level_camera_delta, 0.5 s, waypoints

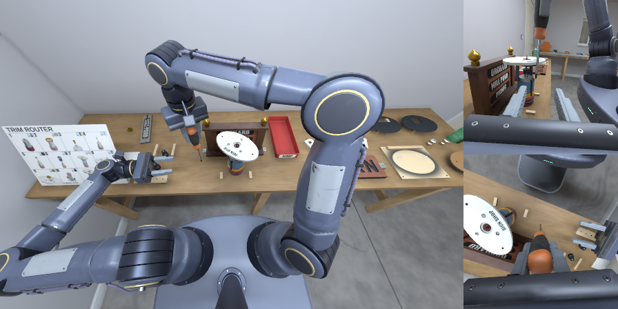R -124 383 325, 0 100 1, -88 1 -47, 29. L -239 524 300, 99 2 13, 13 0 -99, 46. Base. Head -3 56. Camera 728, 0 83 55, 100 0 0

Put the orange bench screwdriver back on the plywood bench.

R435588477500538501471 L500502496500501500500 B500500500
